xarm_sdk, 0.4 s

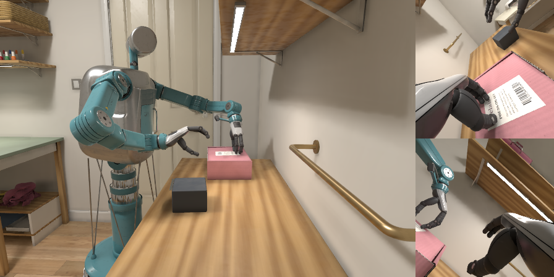R 429 -236 166, 86 5 -50, 50 3 87, 70, tips 15 5 124, 21 89 125, 4 89 125. L 577 -43 100, 0 0 -100, -26 96 0, 34, tips 15 -23 124, 21 -71 125, 5 -73 125. Base. Camera 518 -1210 378, -6 98 -19, 100 6 0
right.set_servo_cartesian([428.5, -236.5, 166.4, 120.1, 0.1, 93.2])
right.set_gripper_position(617)
right.move_thumb(15.3, 4.6, 124.3)
right.move_index(20.8, 89.2, 125.2)
right.move_middle(4.0, 89.3, 125.0)
left.set_servo_cartesian([577.4, -43.1, 99.7, -179.9, 0.1, -164.8])
left.set_gripper_position(304)
left.move_thumb(15.2, -22.7, 124.0)
left.move_index(21.0, -70.7, 125.2)
left.move_middle(4.6, -73.5, 125.0)
base.move(0.0, 0.0, 0.0)

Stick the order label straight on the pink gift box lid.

right.set_servo_cartesian([428.8, -236.4, 166.5, 120.1, 0.1, 93.2])
right.set_gripper_position(618)
right.move_thumb(15.4, 4.6, 124.3)
right.move_index(20.8, 89.5, 125.2)
right.move_middle(4.1, 89.5, 125.1)
left.set_servo_cartesian([558.5, -42.4, 110.2, -180.2, 0.1, -164.7])
left.set_gripper_position(356)
left.move_thumb(15.3, -19.1, 124.1)
left.move_index(21.0, -73.8, 125.2)
left.move_middle(4.6, -74.3, 124.8)
base.move(-0.1, -0.2, 0.0)
